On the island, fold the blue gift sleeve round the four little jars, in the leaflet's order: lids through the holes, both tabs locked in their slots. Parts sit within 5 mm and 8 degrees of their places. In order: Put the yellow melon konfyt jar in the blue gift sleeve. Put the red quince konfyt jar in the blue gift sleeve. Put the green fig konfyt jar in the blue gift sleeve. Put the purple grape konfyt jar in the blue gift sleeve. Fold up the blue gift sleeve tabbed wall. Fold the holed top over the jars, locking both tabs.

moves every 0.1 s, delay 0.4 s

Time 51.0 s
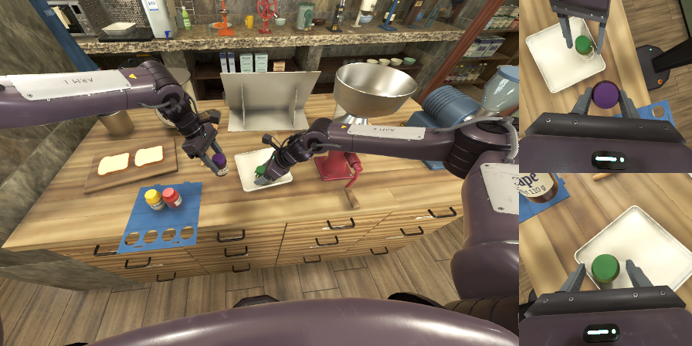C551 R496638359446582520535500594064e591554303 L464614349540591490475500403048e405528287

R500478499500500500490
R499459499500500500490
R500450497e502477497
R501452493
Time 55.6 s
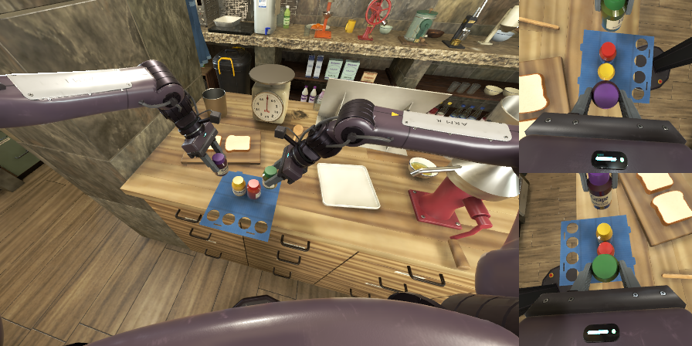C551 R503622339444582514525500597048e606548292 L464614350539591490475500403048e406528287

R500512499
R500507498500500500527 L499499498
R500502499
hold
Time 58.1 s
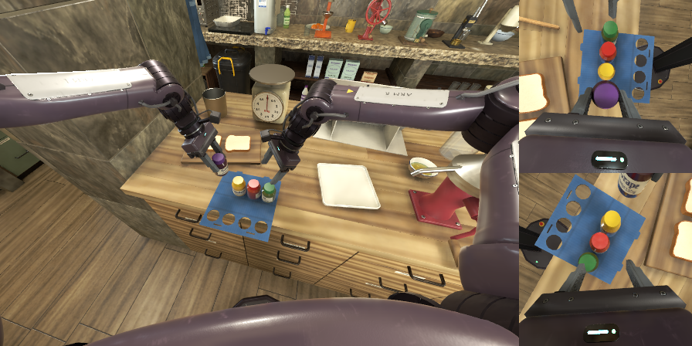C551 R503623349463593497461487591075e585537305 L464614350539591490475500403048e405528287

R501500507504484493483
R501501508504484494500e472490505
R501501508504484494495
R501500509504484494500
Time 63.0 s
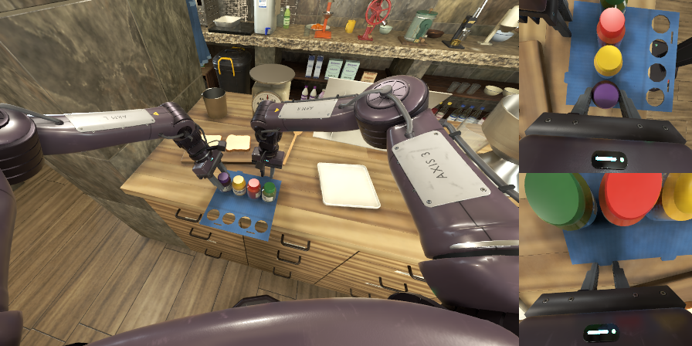C551 R504647365500600501403500525025e551544315 L464638350539591490475500403048e407542292

R500488497516500496500
R500488496515500496500
R499488495514500496500
R499488494512500497500e501498500
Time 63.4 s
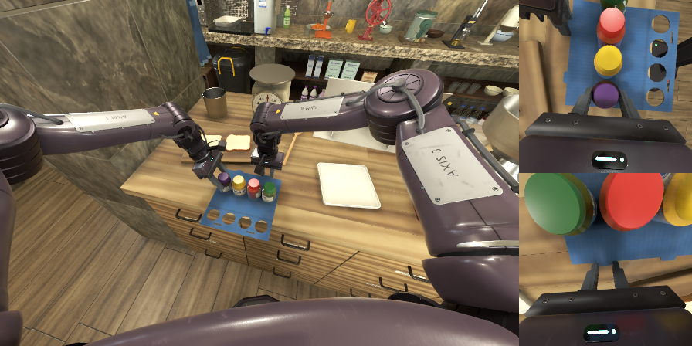C551 R504645364504598517403500525025e555540314 L464638350539591490475500403048e407542292

R499487493510500498500e502502501
R498488491508500498500e498499500
R498488490507500498500
R498489489507500498500
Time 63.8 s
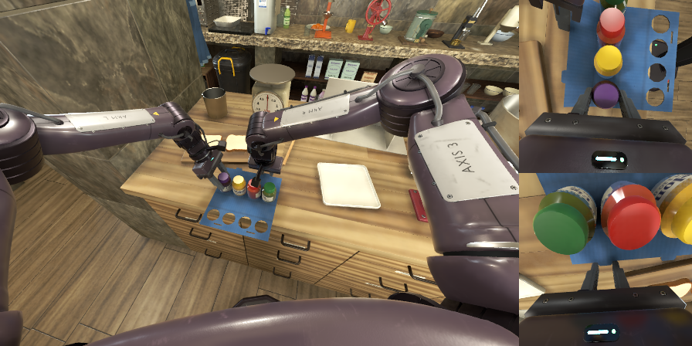C551 R504640363511590542403500525025e556537313 L464639350539591490475500403048e407542292

R497491488507500498500
R497492487507500498500
R497494487507500498500e484493498
R499497491505500498500
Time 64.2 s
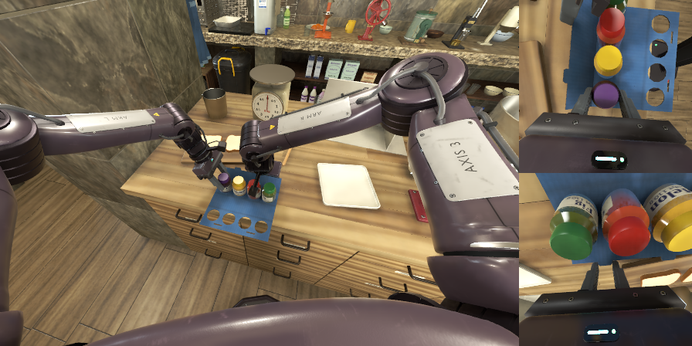C551 R503635359513584552403499525025e554535313 L464639350539591490475500403048e407542292

R500498497502500499500
R501500500
R501500500 L501499500
hold
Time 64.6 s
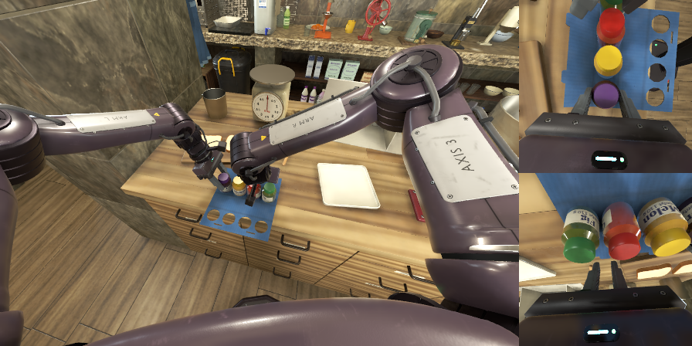C551 R501632354515578561403500525020e548533313 L464639350539591490475500403048e407542293

hold
hold
hold
L501502498
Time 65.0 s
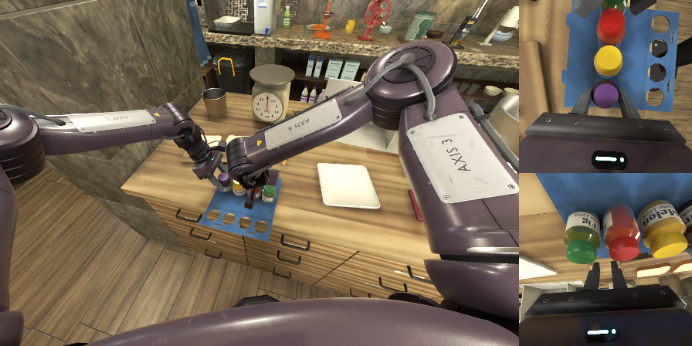C551 R501632354516577562403500525020e548533312 L464639350539591490475500403048e407542292

L501504498
L501505498
hold
hold
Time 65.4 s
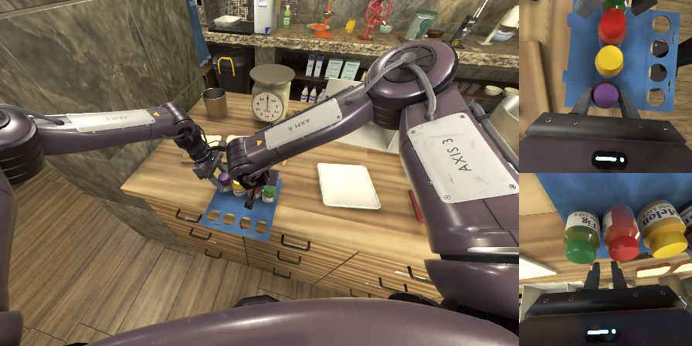C551 R501632354516577562403500525020e548533312 L465639350539591490475500403048e407542292

L502506498
L502508498
hold
hold
hold
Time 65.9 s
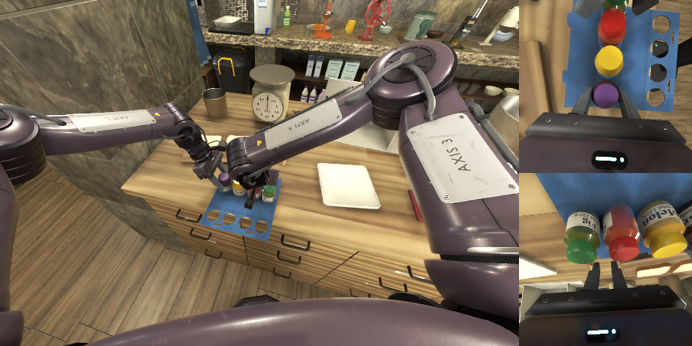C551 R501632354516577562403500525020e548533312 L465639350539591490475500403048e408542292

R504490496498503502500
R507482492495506504500
R508486494493509506500
R508494497491512507500
R509498498490513508500
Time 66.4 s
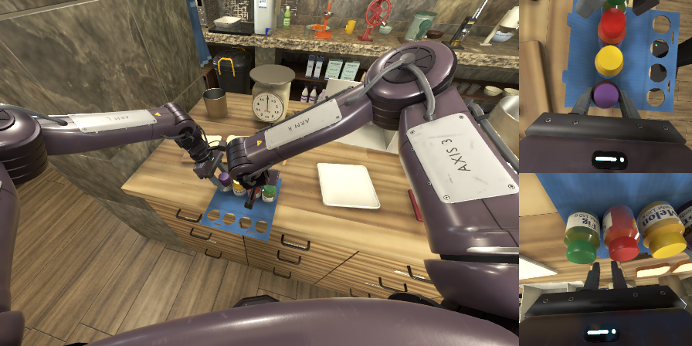C551 R502632354516578561403500525020e549532312 L465639351539591490475500403048e408542293

R509499498490512508500
R510499499490512508500
R510498500490513508500
R510499499490513508500
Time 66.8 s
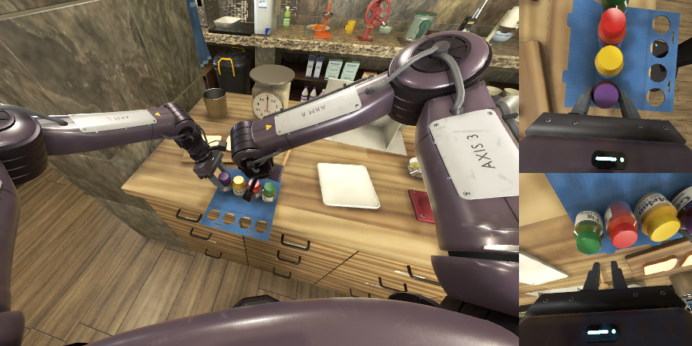C551 R505626352516586549409494540020e557531312 L465639351539591490475500403048e408542293

R510499499491512508500e513498497
R510499499491512508500e510494496
R509498499490512508500e511499497
R509499499490512508500e513504498
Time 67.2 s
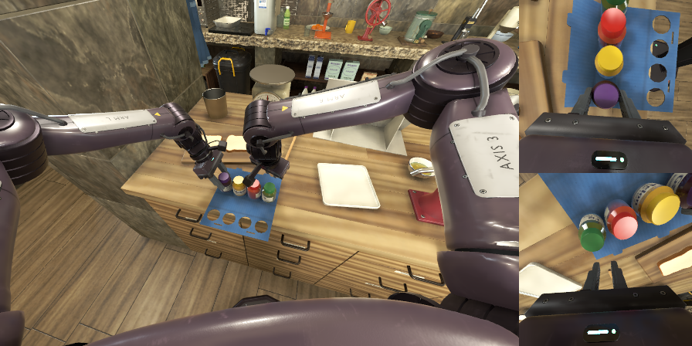C551 R508626351513594532419491558020e565533312 L465639351539591490475500403048e408542293

R508500499490512508500
R508500498490512508500
R508500499491513508500
R507501499491513508500
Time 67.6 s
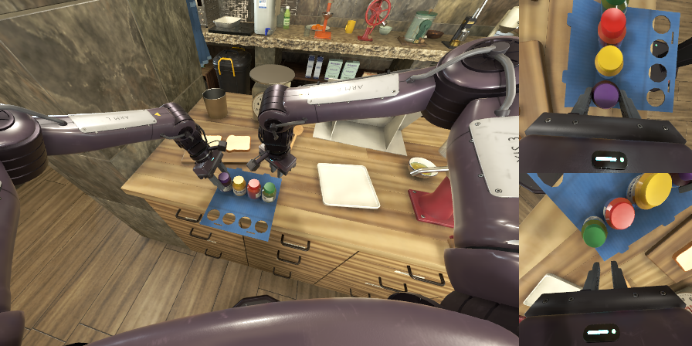C551 R512626351506598516433492574020e571531310 L465639351539591490475500403048e408542293

R506501499490512508500
R506501499490512508500
R507502499490512508503
R506503499490512508500
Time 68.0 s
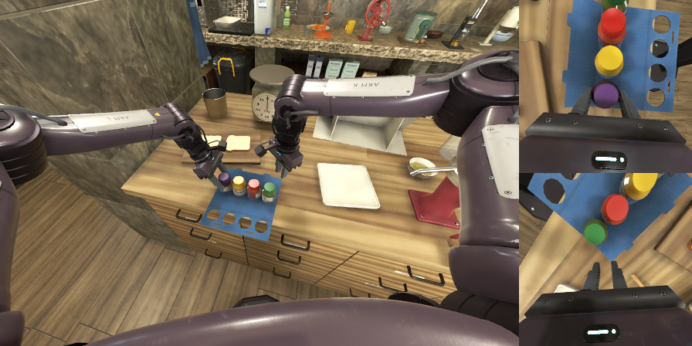C551 R516626350495600501450497586020e578535309 L465639350539591490475500403048e408542293

R506503499491513508506
R506504499491513508500
R505505500490512508504
R505505500490512508500
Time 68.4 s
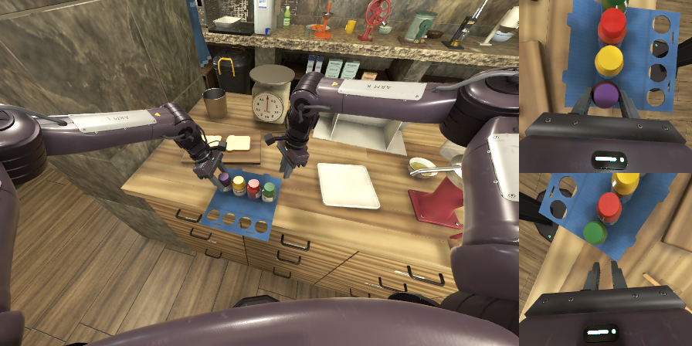C551 R518626350482598488467505594020e583540308 L465639350539591490475500403048e408542293

R504505500491512508503
R504506500491512508500
R504507499490512508503
R503507500490513508500
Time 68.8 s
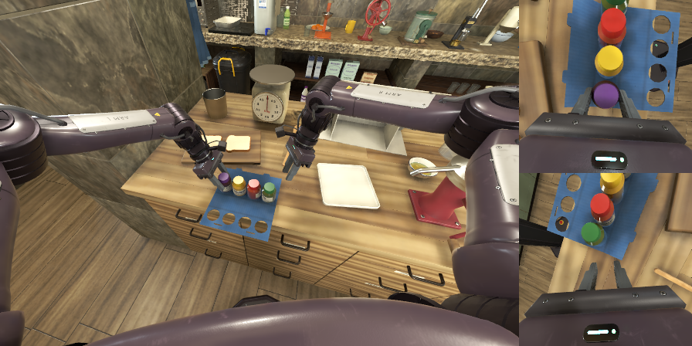C551 R520628350467592479484517597030e587546306 L464639350539591490475500403048e407542293

R503506500491513508504
R503506500491512508500
R503507500490512508503
R502507501490512508500
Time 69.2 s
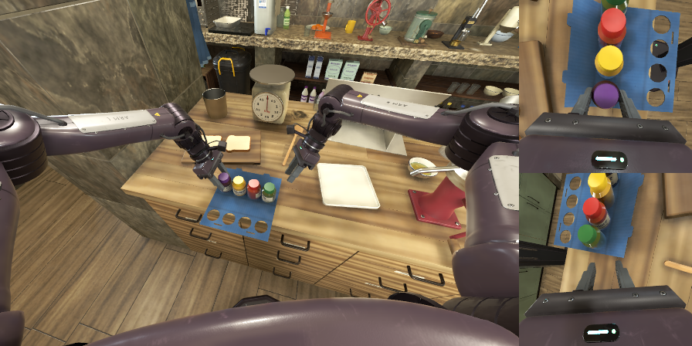C551 R522631350452583473500530595036e592552304 L464639350539591490475500403048e407542293

R501508501491512508500
R499515502493510506500
R496520502494508505500
R488514503
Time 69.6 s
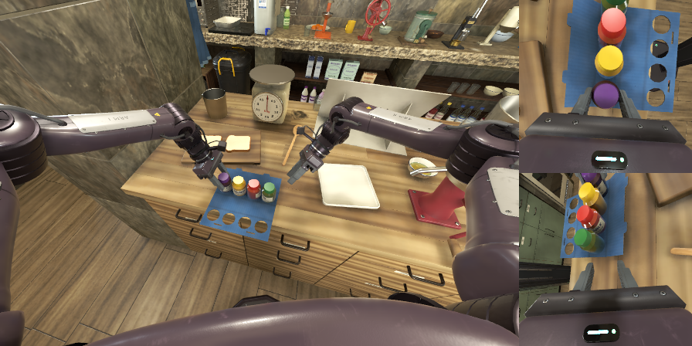C551 R523634350437572472513545588043e595559302 L464639350539591490475500403048e407542293

R482505504499501501497
R482500505500500500497
R485499503501500499483
R491496499503500499500e501496499
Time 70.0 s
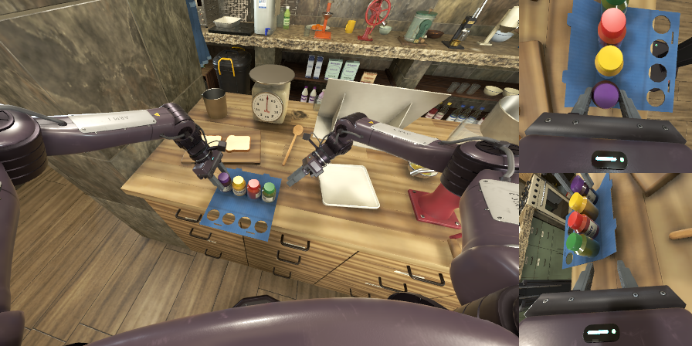C551 R522641351427563474520556580043e594566301 L464639350539591490475500403048e407542293

R495493494505500499483
R498492492507500498500
R498495490507500498500
R501501490505500499500
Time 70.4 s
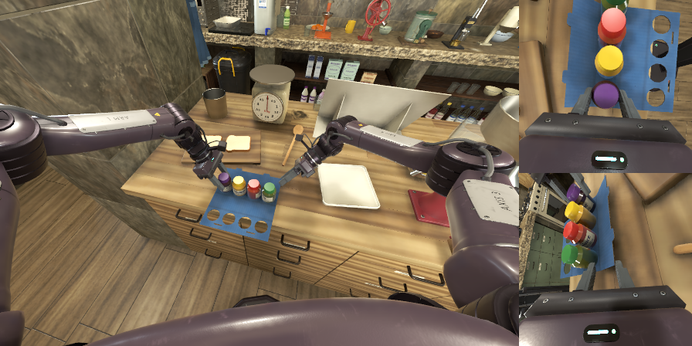C551 R515641353427564475521555581027e592566303 L464639350539591490475500403048e407542293

R503506491504500499500
R502509493
R500508494
R500505496500499500500
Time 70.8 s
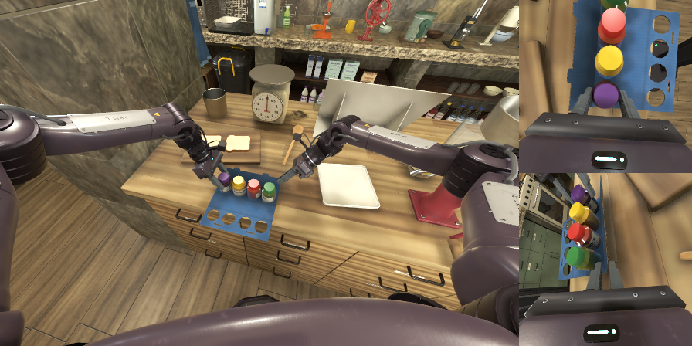C551 R514639350429568482522546586013e599565298 L464639350539591490475500403048e407542293

hold
hold
R500500498500500500487
hold
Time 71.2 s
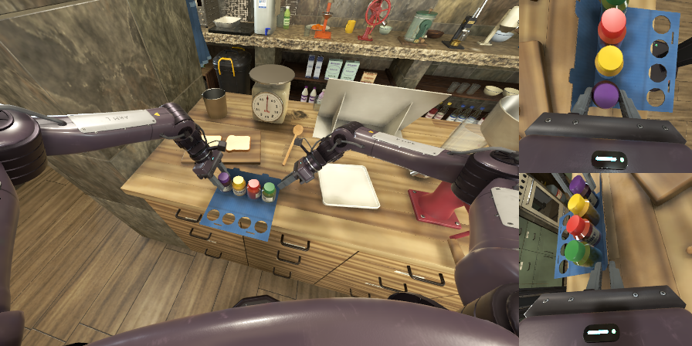C551 R515642348429569484523544587013e600566296 L464639350539591490475500403048e407542293

hold
hold
hold
hold
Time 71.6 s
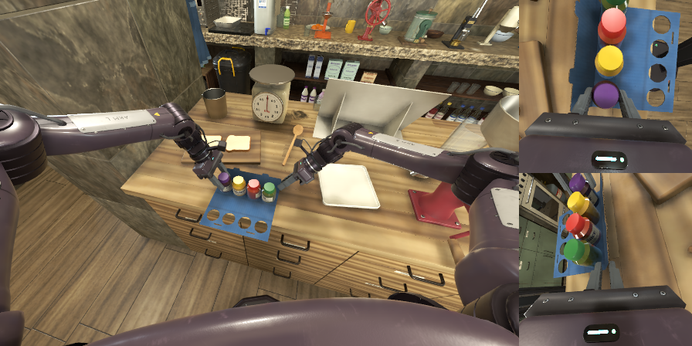C551 R515642348429569484523543587013e601566296 L464639350539591490475500403048e407542293

L502508498500500500515
hold
hold
hold
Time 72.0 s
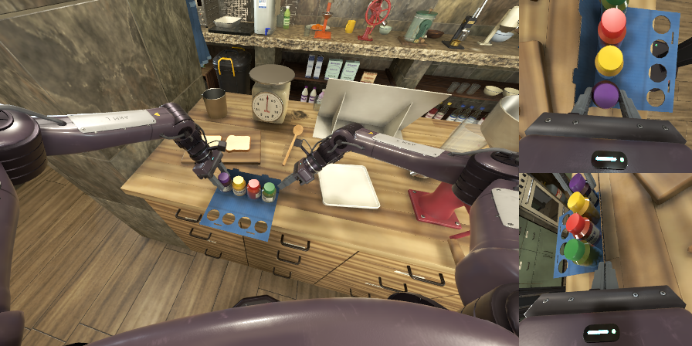C551 R515642348429569484523543587001e601566296 L464639350539591490475500403048e407542293

hold
hold
L500500499
L500488498
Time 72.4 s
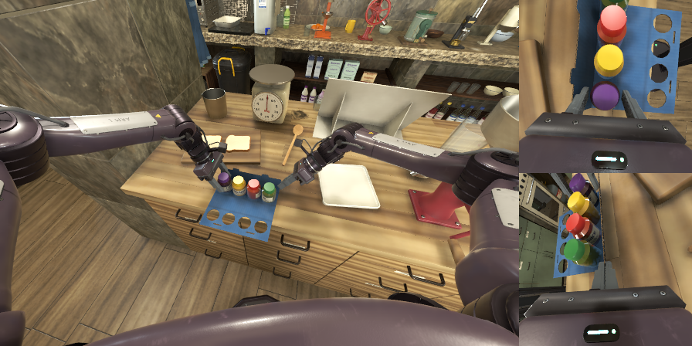C551 R515642347429569484523544587001e600566296 L465640350539591490475500403063e407543292

R499500498503499499500 L500474496
R499500498506500498500 L501467487503500501500
R499500497508500497500 L502470476506499502500
R499500496511500497500 L504485465511498504500e474487479
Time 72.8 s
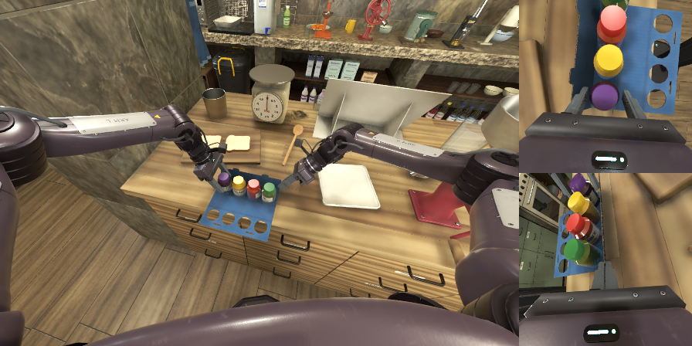C551 R515642347429568483522544587001e601566295 L465638349539591490475500403063e406542291

R499500496514500496500 L508499458514498505500e474493479
R499500496516500495500 L510505455516497505500e479498482
R498500496516500496500 L511505456516497506500e485498487
R499500496515500496500 L510506455516497506500e494499494
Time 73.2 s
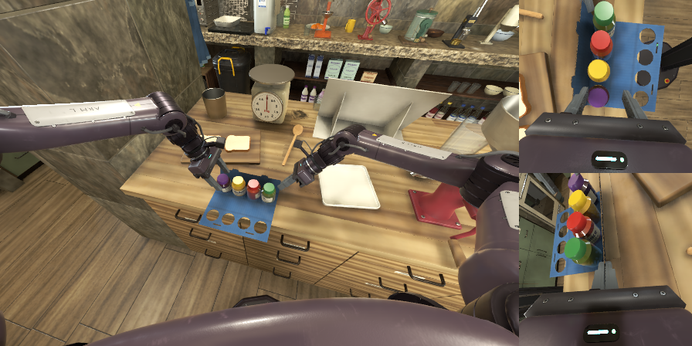C551 R514641346432573494524530592001e604565292 L467628337535594503477512403063e397534284

R499500496513500496500 L510506457516497506500e502500502
R499501497511499497500 L508509459516497506500e511502511
R499501497509499497500 L506514462516497506460e522505521
L502520470515497505460e532512528
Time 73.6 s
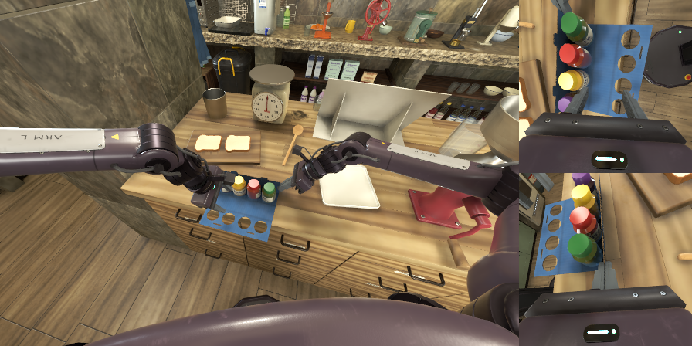C551 R514641345436576509525509596001e609564287 L471630321527593525479531407063e390533278

L499524478514498505460e535521529
R499501499500500500500 L499518486510499503460
L500508493504500501460
L499502497501500501469
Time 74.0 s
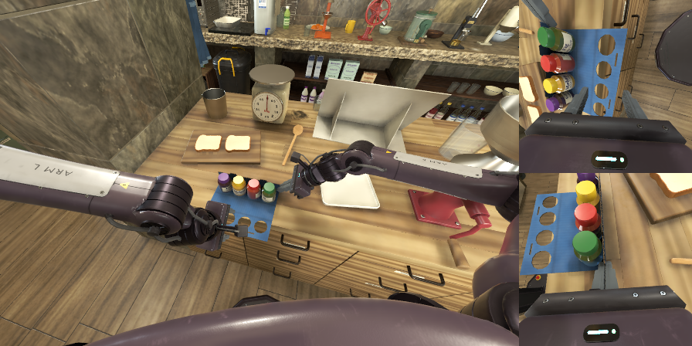C551 R514641344438576519525496597001e611564285 L473636305518586548480551416059e399536286

hold
hold
hold
hold
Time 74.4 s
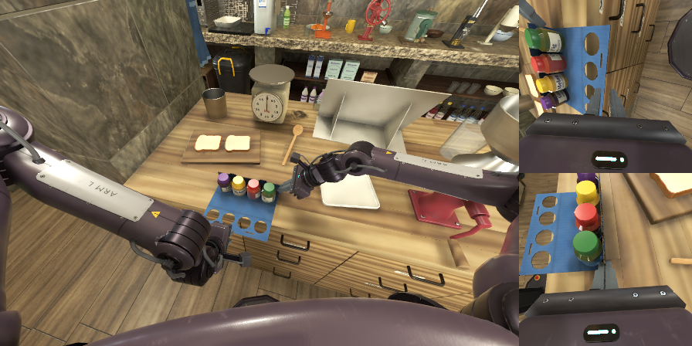C551 R514641344438576519525496597001e611564285 L473641301515582555479557421002e406542292

L499500499
hold
L499500499
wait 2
L500518503e491517496
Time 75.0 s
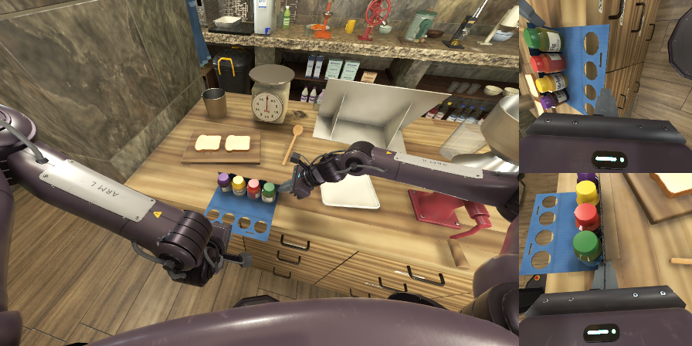C551 R514641344438576519525496597001e611564285 L473641301514582555479557421000e406542292

L500535506501500499500e488527497
L499531508e499513500
L500517509e506500504
L502502507
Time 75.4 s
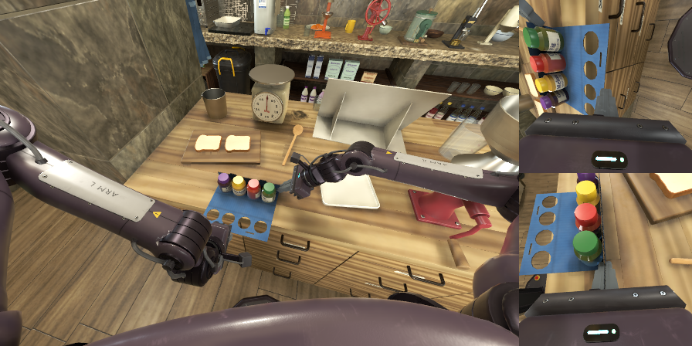C551 R514641344438576519525496597001e611564285 L473642301515582555479557421000e404545292

L502490505
L500483503
L500480502499500500500
L501478504498500501500
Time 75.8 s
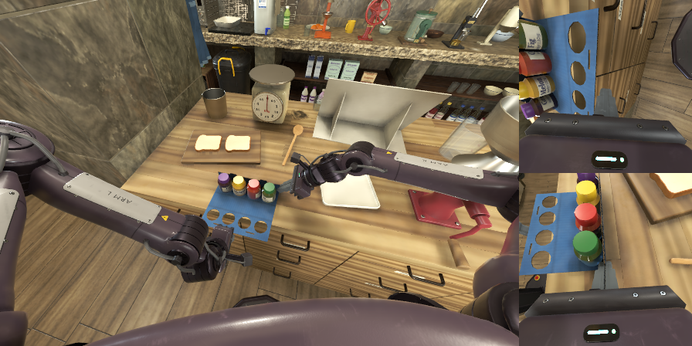C551 R514641344438576519525496597001e611564285 L473654305515582556480558421000e405548292

L502476506496500501500
L503473508492499502500e499475495
L503471511488499503500e500472494
L504471515487500504500e501476494
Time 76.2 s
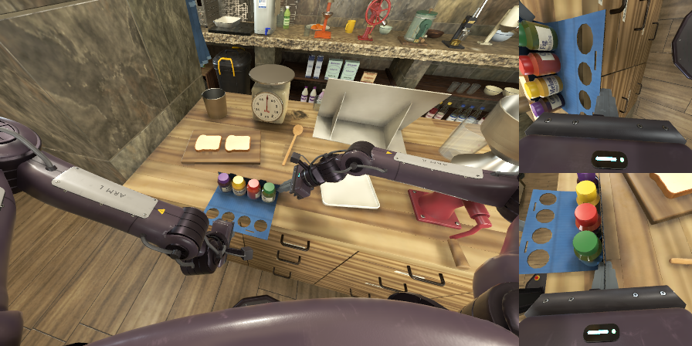C551 R514641344438576519525496597001e611564285 L474646307515582555479557420000e403544291

L505473517487500503500e502480495
L505476520487500503500
L506478522487500504500
L506480524487500504500
